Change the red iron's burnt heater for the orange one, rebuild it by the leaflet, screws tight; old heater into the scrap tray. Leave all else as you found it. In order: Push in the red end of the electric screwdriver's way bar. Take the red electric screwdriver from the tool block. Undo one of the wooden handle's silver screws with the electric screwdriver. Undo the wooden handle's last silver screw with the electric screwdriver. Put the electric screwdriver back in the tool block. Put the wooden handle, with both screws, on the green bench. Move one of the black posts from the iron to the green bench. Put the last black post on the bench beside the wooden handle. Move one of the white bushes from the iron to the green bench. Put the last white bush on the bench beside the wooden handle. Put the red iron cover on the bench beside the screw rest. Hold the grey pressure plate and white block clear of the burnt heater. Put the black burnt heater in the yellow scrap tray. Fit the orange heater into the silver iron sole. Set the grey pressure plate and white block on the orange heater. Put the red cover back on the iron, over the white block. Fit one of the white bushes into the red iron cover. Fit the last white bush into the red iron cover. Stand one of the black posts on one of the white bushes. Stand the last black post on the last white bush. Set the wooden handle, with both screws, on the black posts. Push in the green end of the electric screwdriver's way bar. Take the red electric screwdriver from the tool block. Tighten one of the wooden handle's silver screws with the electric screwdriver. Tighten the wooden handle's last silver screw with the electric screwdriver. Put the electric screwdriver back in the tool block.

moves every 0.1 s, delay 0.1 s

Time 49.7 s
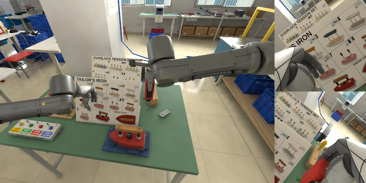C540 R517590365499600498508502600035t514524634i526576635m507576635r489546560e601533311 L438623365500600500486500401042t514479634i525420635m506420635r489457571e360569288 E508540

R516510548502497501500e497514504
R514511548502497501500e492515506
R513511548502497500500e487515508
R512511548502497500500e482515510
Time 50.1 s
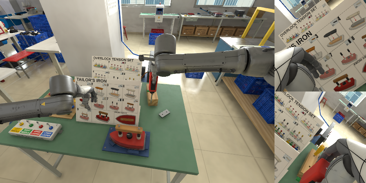C540 R524595386499600498504502600035t514524634i526576635m507576635r489546560e600538313 L438624365500600500486500401042t514479634i525420635m506420635r489457571e360569288 E508540

R511511547502497501500e480515510
R511511546502498501500e475514511
R510509542502498500500
R508507535502498500500
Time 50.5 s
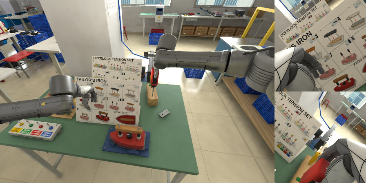C540 R530602410499600498499502600035t514524634i526576635m507576635r489546560e589545318 L438623365500600500486500401042t514479634i525420635m506420635r489457571e360569288 E508540

R506504525
R504502515501499500500
R502499506
R501498500
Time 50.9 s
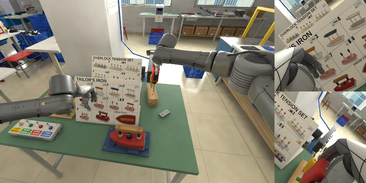C540 R532604420499600498497502600035t514524634i526576635m507576635r489546560e583548319 L438623364500600500486500401042t514479634i525420635m506420635r489457571e360569288 E508540

hold
hold
R500505498501500501500
R500512498502500501500
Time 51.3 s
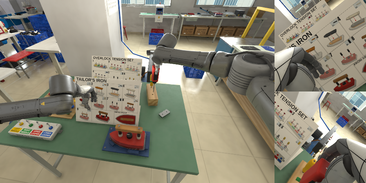C540 R532604420499600498497502600035t514524634i526576635m507576635r489546560e583548320 L438623365500600500486500401042t514479634i525420635m506420635r489457571e360569288 E508540

R500514498
R500513498
R501515497
R501518497
